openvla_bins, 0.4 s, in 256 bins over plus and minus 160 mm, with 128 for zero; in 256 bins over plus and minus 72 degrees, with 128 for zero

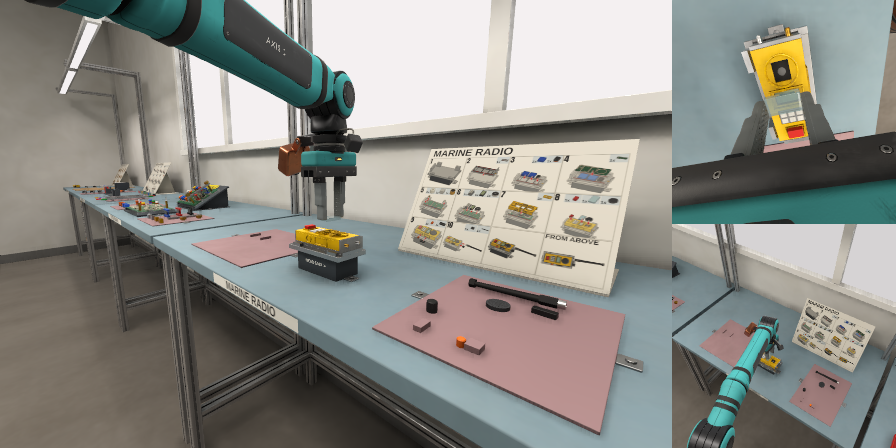R -11 -23 632, 1 98 18, -71 13 -69, 37. Camera 216, -1 -98 -18

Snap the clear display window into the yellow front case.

126 131 130 128 128 128 57
